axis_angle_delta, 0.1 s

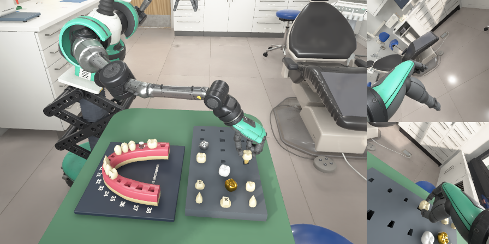R 702 -548 66, 0 0 -100, 100 0 0, 11, tips 15 27 124, 15 63 126, 7 44 68, -10 40 60, -21 40 54. L 408 435 278, 0 0 -100, -100 0 0, 96, tips 15 12 123, 21 -106 124, 4 -106 125, -13 -107 122, -28 -104 102. Base. Camera 584 -1186 584, -10 83 -55, 99 11 -1

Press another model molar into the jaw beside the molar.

right position: -0.8 0.0 3.2; rotation: 0.00 0.00 -1.00 7.0; gripper: 0.0; thumb: 0.2 1.8 -0.5; index: 0.3 -1.8 -0.6; middle: 0.0 0.0 -0.2; ring: 0.0 0.0 -0.2; little: 0.0 0.0 -0.2
left position: 0.0 0.0 0.0
base: 0.0 0.0 0.0
